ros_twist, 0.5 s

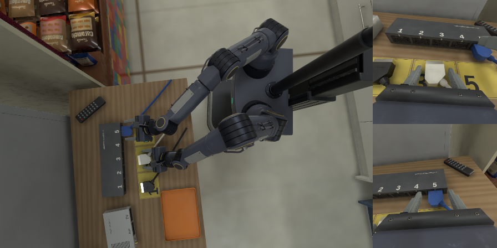R 686 246 76, 84 10 -53, 12 -99 0, 68. L 613 380 17, 81 10 -58, 12 -99 0, 68. Camera 418 271 954, 0 -7 -100, -100 -4 0

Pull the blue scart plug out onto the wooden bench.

right_twist: {linear: {x: 0.008, y: 0.001, z: -0.013}, angular: {x: 0.00, y: 0.00, z: 0.00}}
right_gripper: {position: 0.068}
left_twist: {linear: {x: 0.005, y: 0.007, z: 0.077}, angular: {x: 0.00, y: 0.00, z: -0.02}}
left_gripper: {position: 0.068}
